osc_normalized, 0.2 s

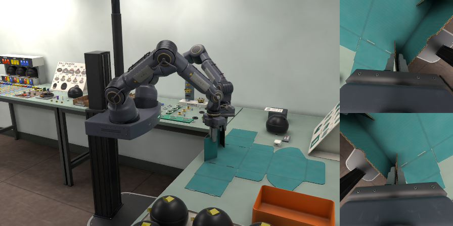R 531 -121 895, 1 1 -100, 79 -62 0, 6. L 555 45 892, 0 1 -100, -95 -33 0, 12. Base. Camera 761 -1514 1475, -30 91 -30, 95 31 -1

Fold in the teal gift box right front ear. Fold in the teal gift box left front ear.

[0.033, -0.026, 0.002, 0.008, -0.010, -0.223, 0.47, 0.035, 0.013, 0.002, 0.002, 0.002, 0.191, 0.46, 0.000, 0.000, 0.000]
